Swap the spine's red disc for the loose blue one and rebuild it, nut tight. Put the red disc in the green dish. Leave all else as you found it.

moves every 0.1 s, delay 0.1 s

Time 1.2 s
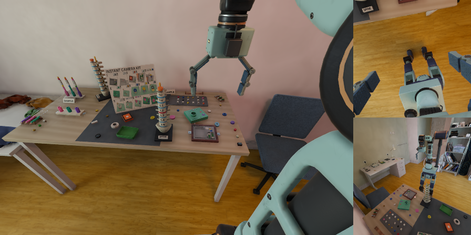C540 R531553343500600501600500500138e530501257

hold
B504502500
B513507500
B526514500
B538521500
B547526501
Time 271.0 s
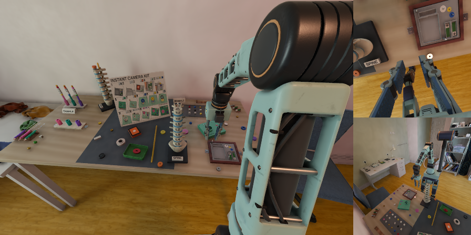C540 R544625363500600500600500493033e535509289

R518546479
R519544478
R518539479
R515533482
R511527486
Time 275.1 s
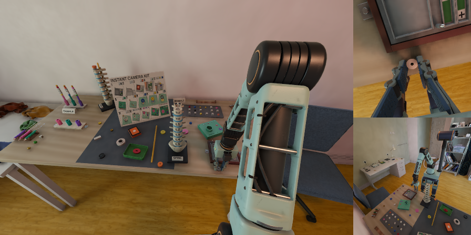C540 R557667348500600500600500491023e545520307

R495471501500499500500
R492460503
R489453507500499500500
R488450511
R489448515
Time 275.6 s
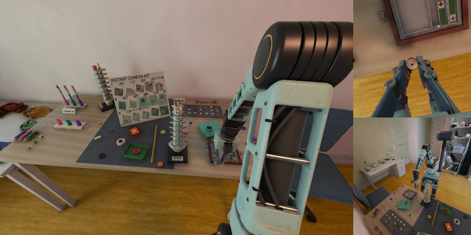C540 R553650349500600500600500493023e540512295

R490448518
R491449521499499500500
R490451522
R488451524500499500500
R485452524
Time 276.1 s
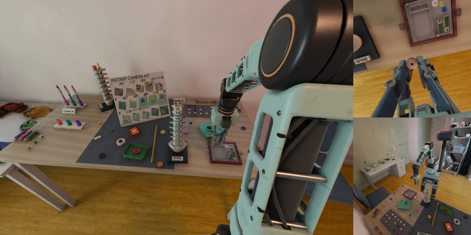C540 R548622359500600500600500494023e535507285

R481453523
R477455522
R473457519500499500500
R468458517
R464460514
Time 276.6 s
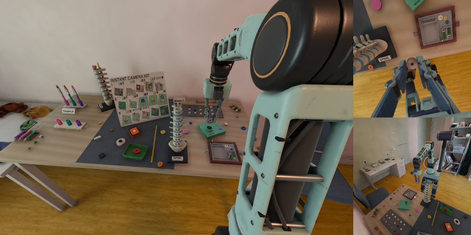C540 R537596370500600500600500495023e533507285

R462462511
R459464508
R457466505
R458470503500499500500
R460472501
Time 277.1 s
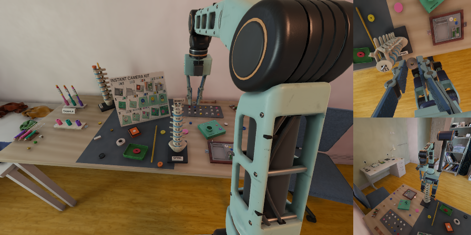C540 R516576375501600500600499495023e528508289

R467479499
R475486499
R487497500
R495504500
R499505500
